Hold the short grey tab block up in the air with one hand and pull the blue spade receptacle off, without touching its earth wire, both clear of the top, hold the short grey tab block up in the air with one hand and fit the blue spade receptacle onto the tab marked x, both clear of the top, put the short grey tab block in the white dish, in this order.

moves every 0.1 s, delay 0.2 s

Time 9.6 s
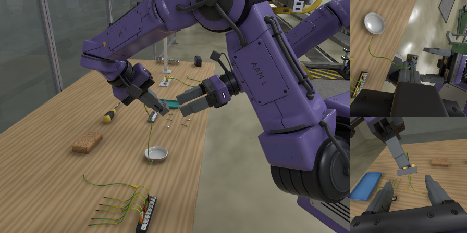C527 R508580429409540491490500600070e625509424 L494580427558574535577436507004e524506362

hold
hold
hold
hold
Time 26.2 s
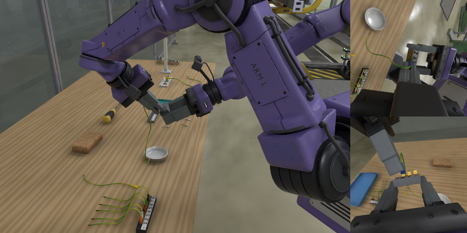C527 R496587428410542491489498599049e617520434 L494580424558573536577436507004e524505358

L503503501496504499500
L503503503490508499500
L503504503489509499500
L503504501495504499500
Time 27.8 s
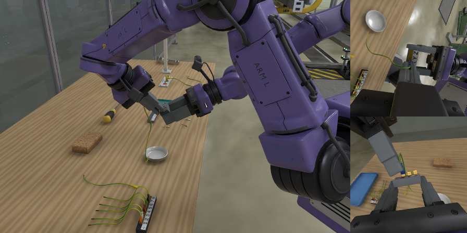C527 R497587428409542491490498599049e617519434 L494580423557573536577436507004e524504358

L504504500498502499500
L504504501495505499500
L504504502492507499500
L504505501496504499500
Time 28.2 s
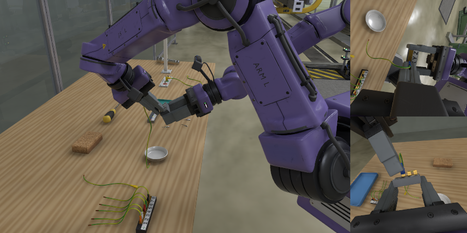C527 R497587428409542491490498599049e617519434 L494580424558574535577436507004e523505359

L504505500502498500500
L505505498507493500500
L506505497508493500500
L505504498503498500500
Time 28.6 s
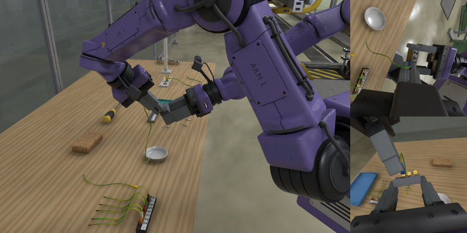C527 R497587428410542491490498599049e617520434 L494581424558574535577436507004e523505358

L504504501496504499500
L503504503491508499500e496508518
L503504503489509499500
L504504501495504499500
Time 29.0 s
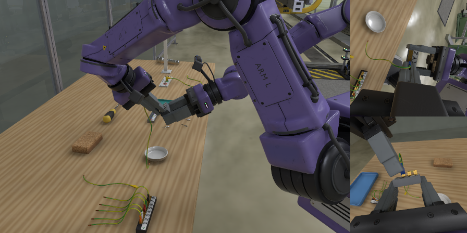C527 R497587428410542492490498599049e617519433 L494580423558573535577436507004e523505358

L505505499502498500500
L506505497508494500500
L505505497509493500500
L505505499503498500500
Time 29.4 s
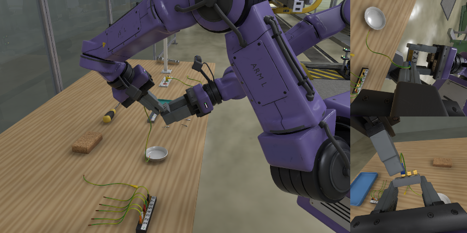C527 R497587428410542491489498599049e618520434 L494581424558574535577436507004e524505359

L504504501495504499500
L503504503490508499500
L503504503489509499500
L504505501495504499500
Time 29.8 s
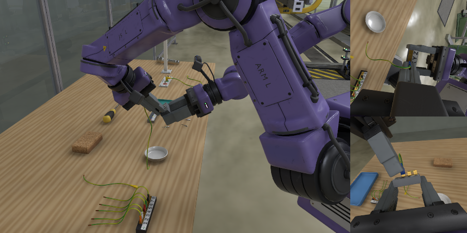C527 R497587428410542492490498599049e617519433 L494580423558574535577436507004e523505358

L505505499502498500500
L506505498508494500500
L506505497509493501500
L505505499503498500500
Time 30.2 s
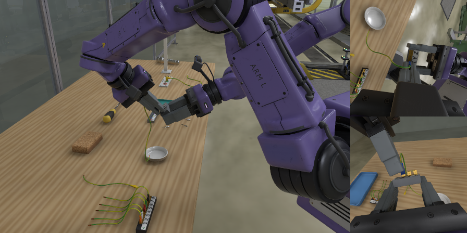C527 R497587428410542491489498599049e618520434 L494581424558574535577436507004e523505358

L504504501495503499500
L503504503490508498500
L503504503489509498500
L504505501495505499500e499504511
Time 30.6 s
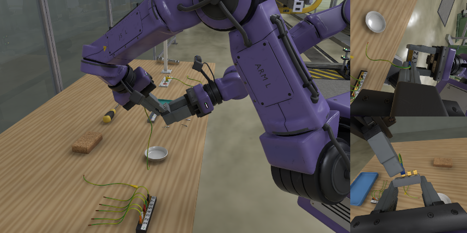C527 R497587428410542492490498599049e617519433 L494580423558574535577436508004e523505358

L505505499502499500500
L506505498508494501500
L506505497509493501500
L505505498503497500500
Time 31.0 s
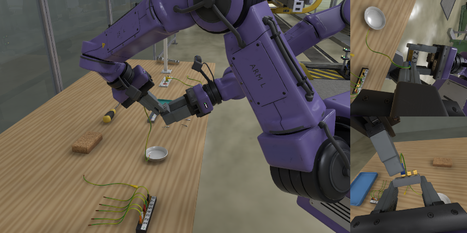C527 R497587428410542491490498599049e618520434 L494581424558574535577436507004e523505359

L504505501495503499500
L503504503490508498500
L503504503489509498500
L504505501495505499500
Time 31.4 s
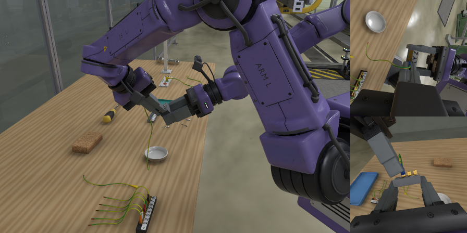C527 R497587428410542492490498599049e617519433 L495581423558574535577436507004e523505358

L505505499502498500500
L506505497508494501500
L506505497508493501500
L505505499503498500500
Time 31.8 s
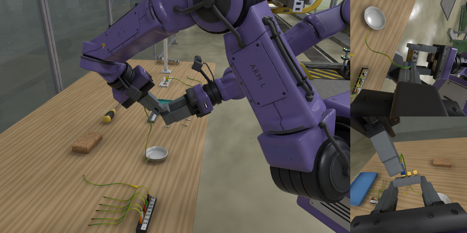C527 R497587428410542491489498599049e618520434 L495581424558574535577436507004e523505358

L504505501495504499500
L503504503490508498500
L503504503489509499500
L504504501495504499500e500503511
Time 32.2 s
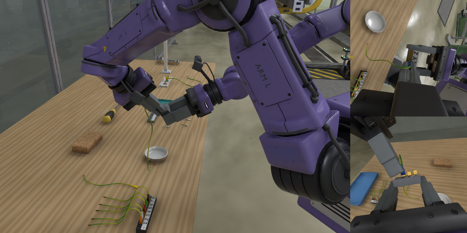C527 R497587428410542491490498599049e617519433 L495581423558574535577436507004e523505358

L505505499502498500500
L506505497508494500500
L506505497509493501500
L505505499503498500500
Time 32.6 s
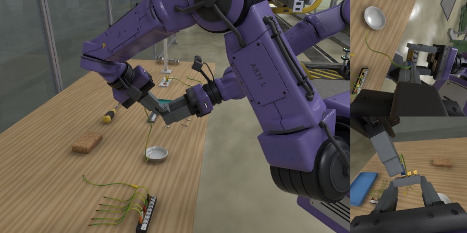C527 R497587428410542491489498599049e617519434 L495581424558574535577436507004e523505358

L504504501495504499500
L503504502490508498500
L503505503489509499500
L504505501495504499500
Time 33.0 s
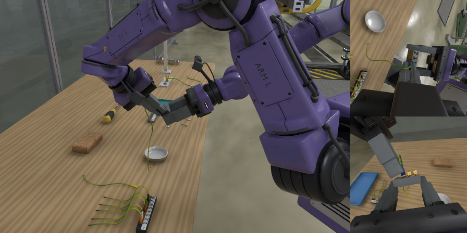C527 R497587428410542491490498599049e617519433 L495581423558573535577436507004e523505358

L505505499502498500500
L506505497508494500500
L506505497509493501500
L505505499503498500500
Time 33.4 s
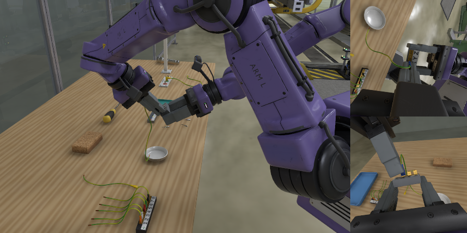C527 R497587428410542491489498599049e617519434 L495581424558573535577436507004e523505358

L504504501495504499500
L503504502490509499500
L503504503489509499500
L504505501495504499500
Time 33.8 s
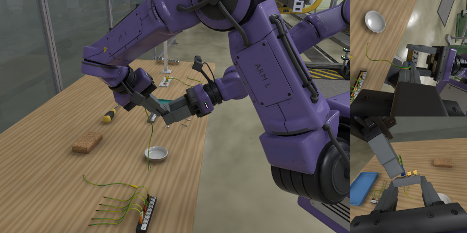C527 R497587428410542491490498599049e617519433 L495581423558573535577436507004e523505358

L505505499502498500500
L506505497507494500500e508493491
L506505497508493501500
L505505499503498500500
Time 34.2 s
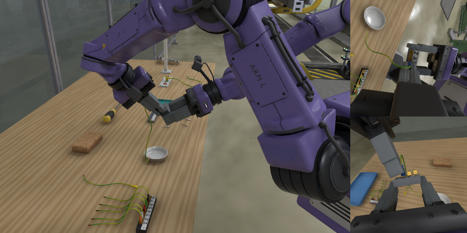C527 R497587428410542491489498599049e617520434 L495581424558574535577436507004e523505358

L504504501496503499500
L503504501494505499500
hold
L504505500
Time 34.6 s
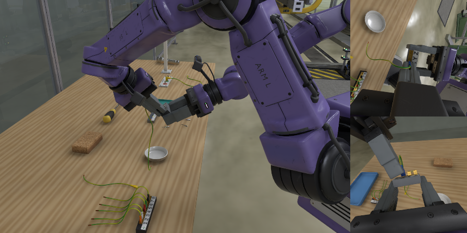C527 R497587428410542491490498599049e617519434 L495581423558573537577436507004e523504357

hold
hold
hold
hold
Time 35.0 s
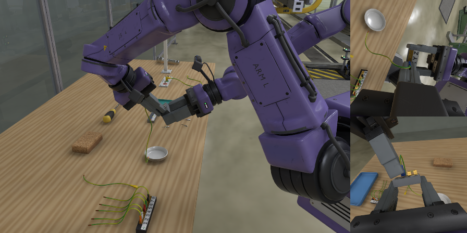C527 R497587428410542491490498599049e617519434 L495581423558574536577436507004e523505358

hold
hold
L502500499
L499497499
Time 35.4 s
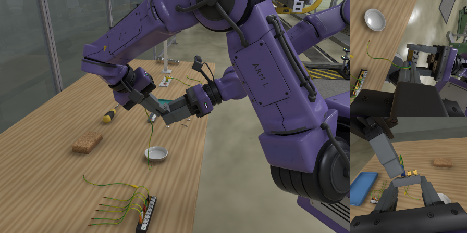C527 R497587428410542491490498599049e617519434 L495581424558574536577436507004e523505358

L497494499
L496492499
L496494500
hold
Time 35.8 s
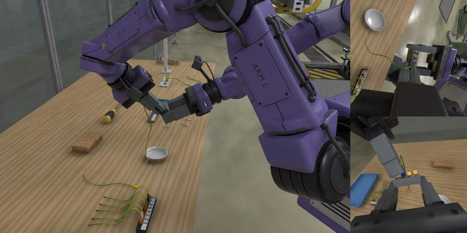C527 R496586428409540491490498599049e617519434 L494580423558574534577436507004e523505358

hold
L499498499500500500500
hold
hold
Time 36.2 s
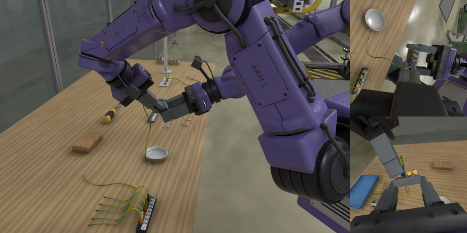C527 R495585428409540491490498599049e617519433 L494579423558574534577436507004e522505358

hold
hold
L498498500
hold
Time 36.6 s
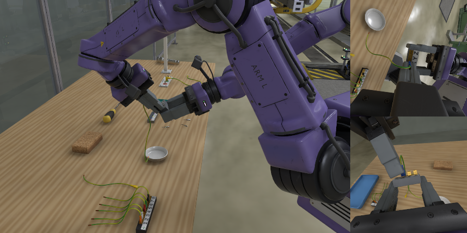C527 R495585427409540491490498599049e617519434 L494579423559574534576436507004e522505358

hold
hold
hold
hold
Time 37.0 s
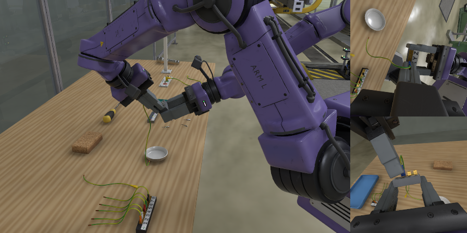C527 R495585428409540491490498599049e617519433 L494579423559574534576436507004e522505358

hold
hold
hold
hold
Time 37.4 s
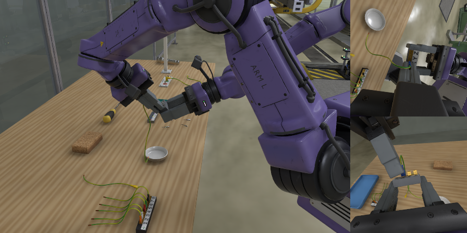C527 R495585428409540491490498599049e617519433 L494579423559574534576436507004e522505358

hold
hold
hold
hold
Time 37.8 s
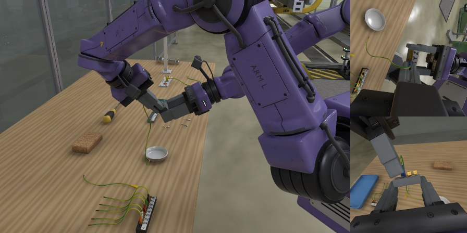C527 R495585428409540491490498599049e617519433 L494579423559574534576436507004e522505358

hold
hold
hold
hold
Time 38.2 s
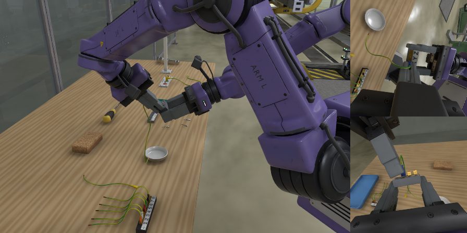C527 R495585428409540491490498599049e617519433 L494579423559574534576436507004e522505358

hold
hold
hold
hold
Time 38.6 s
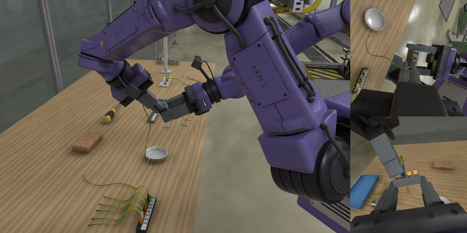C527 R495585428409540491490498599049e617519433 L494579423559574533576436507004e522505358

L500500500
R502502501500500500521 L501502500
L502502500
hold
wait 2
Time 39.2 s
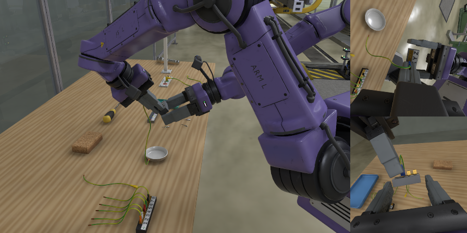C527 R496586428409540491490498599070e617520434 L494580423558574534577436507004e522505358

R503499500
R507497500 L500500500
R514493501 L499503502500500501500
R521490502 L499507505500500503500
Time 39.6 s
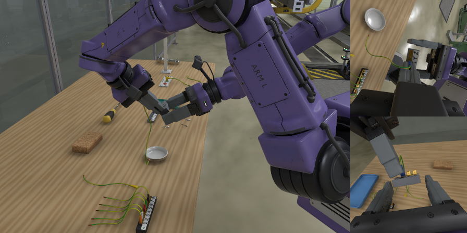C527 R496585428409540491490498599070e618519434 L494580423558574534577436507004e523505358

R528487503 L498514509499501507500
R534486504 L497521513499501510500e510502520
R536485504 L496528518499502514500
R535485504 L495535522499502517500
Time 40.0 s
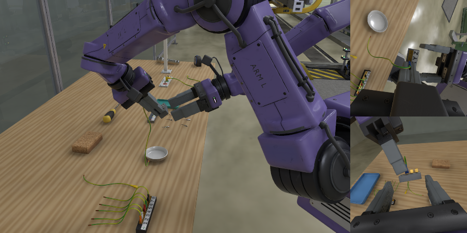C527 R505582429409540491490498599070e625513434 L493584426554577533580441507004e524506361

R528487503 L493540526498502520500
R520491502 L492543527498502521500
R512495501500500499500 L491543527498502521500
L492542527499502521500e519513536
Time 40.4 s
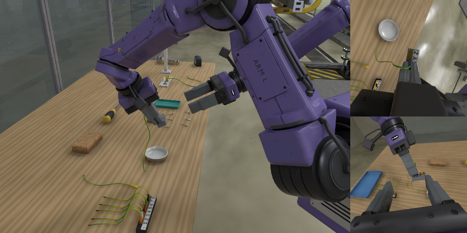C527 R515577430408539491490498599070e634508434 L491596434538587530591458506004e528508372

L492541525499502520500e519515535
L493539524499502519500
L494537521499502517500
L494534519499502515500
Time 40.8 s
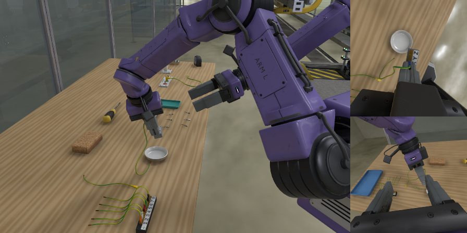C527 R516577430409540492490498599070e636507435 L489610443519594528598480503004e534513383

L495529516499501513500
L496523513499501510500
L497517510500501508500
L498511506500500505500
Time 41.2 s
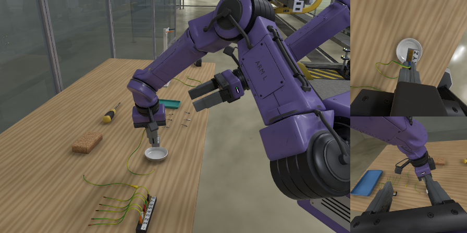C527 R516577430409540491490498599070e636507435 L487621449504596527600495502004e537518391

L499506503500500503500
hold
hold
hold
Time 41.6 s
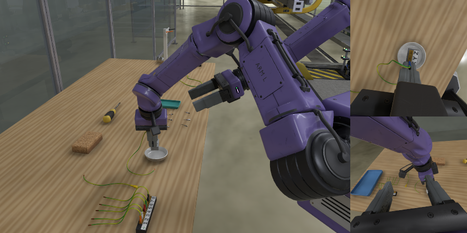C527 R516577430409540491490498599070e636507435 L487624450500596527600500501004e538520393

L500503501
L501506501
L501512501
L501516502
L501518501e497510507
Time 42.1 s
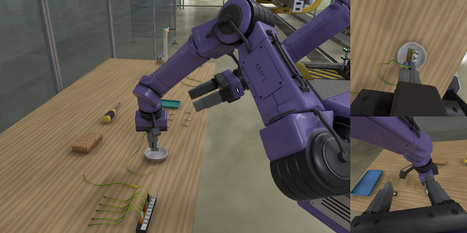C527 R516577430409540491490498599070e636507435 L487626450500596526600500501004e538521393

L501518501
L500515500
L500512500
L500508500
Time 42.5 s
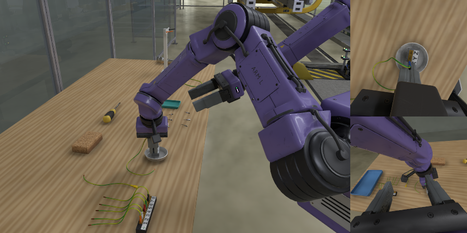C527 R516577430409540491490498599070e636507435 L487632451500596526600500501004e537524395

L500505500
hold
hold
L501501500500500500510
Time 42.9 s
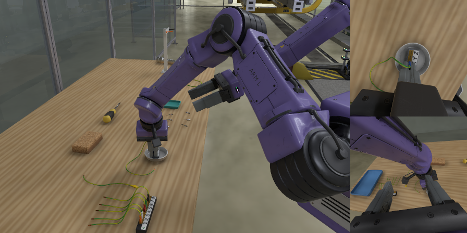C527 R516577430409540491490498599070e636507435 L487634451500596527600500501004e536525396

L501501500500500500509
hold
hold
hold
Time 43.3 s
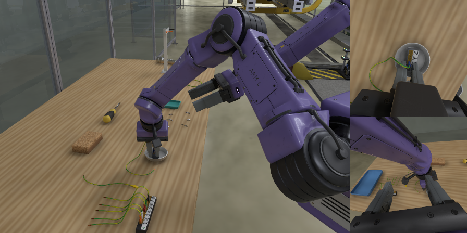C527 R516577430409540491490498599070e636507435 L487634451500596527600500501013e536525396

L500498499
L500494498
L500487495
L500478492
L500468487
L501460484500500500540
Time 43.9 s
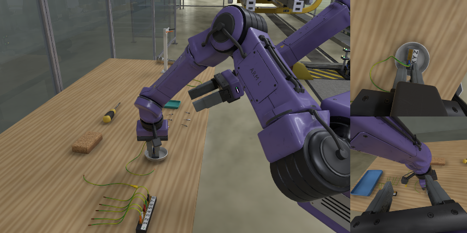C527 R516577430409540491490498599070e636507435 L487631450500596527600500501013e537523394

L501454482499500500540e517474481
L500453483499500500540e518476481
L500461486499500499519e515481485
L500471490e510487488
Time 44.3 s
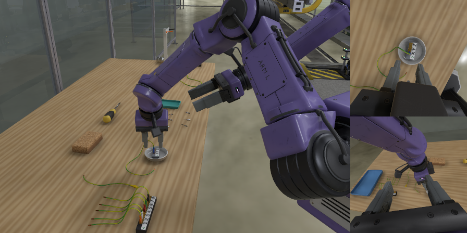C527 R516577430409540491490498599070e636507435 L487618445499596527600500502061e542514388

L500483494
L500493497500500500500
L500498499
hold
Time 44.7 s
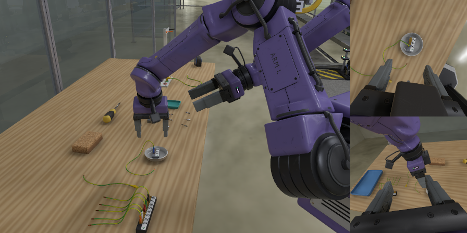C527 R516577430409540491490498599070e636507435 L487609441500596526600499502070e544511385

hold
hold
hold
hold
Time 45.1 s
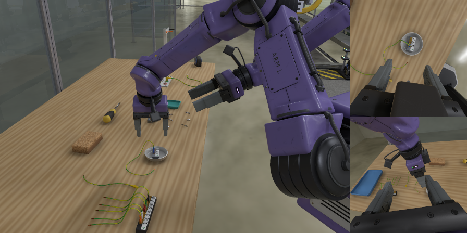C527 R516577430409540491490498599070e636507435 L487609441500596527600500502070e544511385

hold
hold
hold
hold
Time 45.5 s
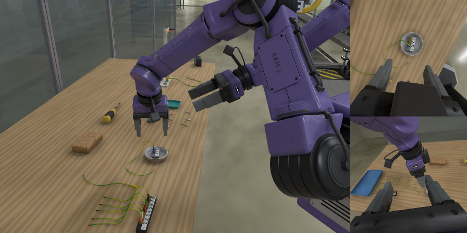C527 R516577430409540491490498599070e636507435 L487609441500596527600500502070e544511385

done
